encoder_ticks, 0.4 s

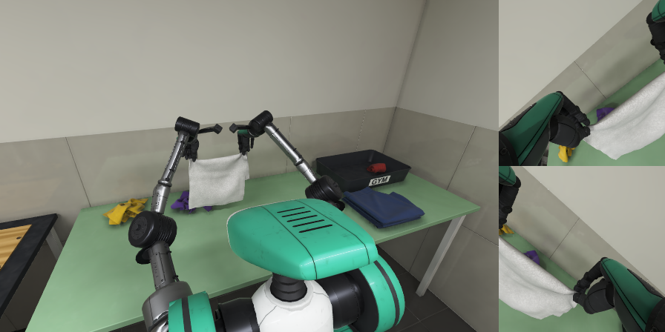R joints 120 16 -55 56 53 -88 27, 708 -105 380, 21 1 -98, 97 8 21, 0, tips 16 35 125, 22 49 125, 8 50 125, -13 47 122, -28 49 110. L joints 118 13 -49 56 47 -90 26, 708 107 382, 21 -1 -98, -98 6 -21, 0, tips 15 -35 124, 22 -50 125, 2 -48 126, -13 -46 121, -28 -49 110. Torso joints 144. Base. Camera -182 193 774, 84 -31 -45, -34 -94 1
3414,2226,1426,2688,2646,1046,2355,0,16,35,125,22,49,125,8,50,125,-13,47,122,-28,49,110,3393,2201,1488,2681,2580,1018,2345,0,15,-35,124,22,-50,125,2,-48,126,-13,-46,121,-28,-49,110,144,0,0,2048

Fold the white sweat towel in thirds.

3413,2227,1426,2691,2646,1045,2356,0,20,73,106,19,28,114,5,40,120,-13,47,121,-28,49,110,3393,2202,1488,2683,2580,1017,2346,0,19,-73,105,18,-28,114,5,-36,119,-13,-46,121,-28,-49,110,144,14,-131,2048
